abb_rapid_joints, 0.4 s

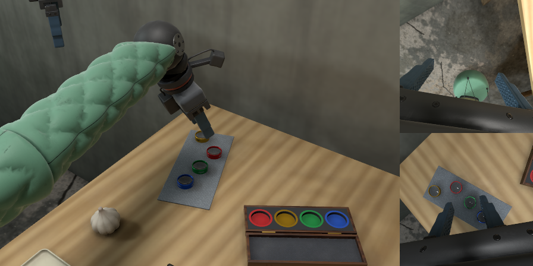R joints 90 23 -90 73 -105 72 -138, 1026 -51 123, 39 7 -92, 17 -98 0, 47. L joints 99 50 -88 104 97 -97 55, 773 251 232, 0 0 -100, 0 -100 0, 110. Torso joints 571. Camera 814 -754 647, 23 77 -60, 96 -29 0
T_ROB_R: MoveAbsJ [90.4,23.5,-90.2,73.1,-105.4,72.0,-137.8], vmax, fine, tool0;
T_ROB_R: g_MoveTo 46.8;
T_ROB_L: MoveAbsJ [99.0,49.7,-87.8,103.8,97.3,-97.1,54.7], vmax, fine, tool0;
T_ROB_L: g_MoveTo 110.0;
Set_torso [570.8];

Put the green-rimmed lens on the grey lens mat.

Stop;
